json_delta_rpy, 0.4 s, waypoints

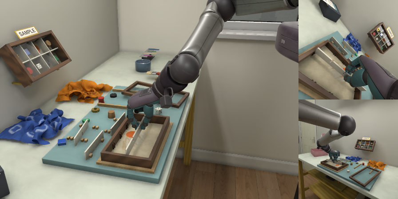R 525 -104 890, -1 -22 -98, 93 -35 7, 0, tips 15 40 124, 23 54 125, 7 54 126, -10 43 56, -22 42 51. Base. Camera 603 631 1309, -13 -90 -41, -99 14 -1

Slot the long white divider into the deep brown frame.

{"arm": {"position": {"x": 0.0, "y": 1.3, "z": -5.0}, "rotation": {"roll": 3.2, "pitch": -1.3, "yaw": -0.1}, "thumb": {"thumb_x": 1.0, "thumb_y": 12.8, "thumb_z": -4.2}, "index": {"index_x": -1.2, "index_y": -5.6, "index_z": -1.4}, "middle": {"middle_x": -1.6, "middle_y": -6.4, "middle_z": -2.6}, "ring": {"ring_x": -0.4, "ring_y": -0.5, "ring_z": -0.2}, "little": {"little_x": 0.4, "little_y": 0.0, "little_z": -0.1}}, "base": {"forward": 0.0, "left": 0.1, "turn_left": 0.0}}
